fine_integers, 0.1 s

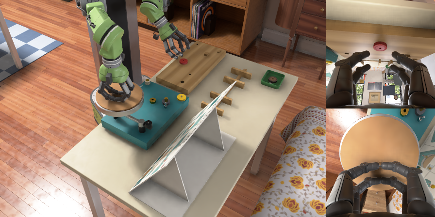R 692 -329 190, 0 0 -100, 69 72 0, 2, tips 18 -9 131, 18 9 131, -18 6 129, -18 -6 129. L 442 109 88, 59 32 -74, -48 88 0, 49, tips 18 33 146, 18 -33 147, -18 -33 147, -18 33 147. Base. Camera 1499 -617 936, -62 37 -69, 52 86 -1
69173,-32881,18958,-11693,-29145,67,160,1841,-899,13085,1842,861,13100,-1842,590,12911,-1842,-586,12909,44159,10912,8793,-5940,23430,2295,4930,1843,3265,14643,1842,-3265,14663,-1842,-3283,14668,-1842,3286,14668,0,0,0

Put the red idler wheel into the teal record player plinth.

69119,-32862,19142,-11686,-29127,59,0,1842,34,12488,1842,-739,11905,-1842,-664,12065,-1842,665,12065,44722,11104,8141,-5939,23427,2291,4954,1843,3278,14644,1842,-3263,14666,-1842,-3309,14670,-1842,3311,14671,-7,-9,-2
